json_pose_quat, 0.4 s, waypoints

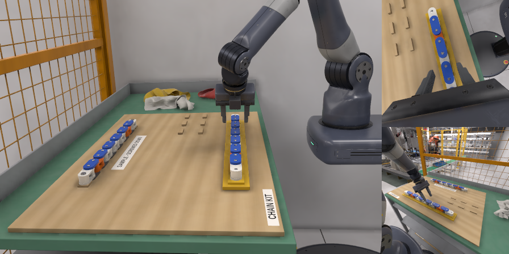R 413 109 101, 1 -49 -87, -100 -1 -1, 55. Base. Camera 398 1256 422, 13 -95 -29, -99 -12 -5
{"arm": {"position": [0.413, 0.109, 0.101], "rotation": [0.177, 0.688, -0.680, 0.183], "gripper": 0.055}, "base": [0.000, 0.000, 0.000]}

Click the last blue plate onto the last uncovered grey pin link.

{"arm": {"position": [0.404, 0.112, 0.156], "rotation": [0.116, 0.743, -0.645, 0.136], "gripper": 0.090}}
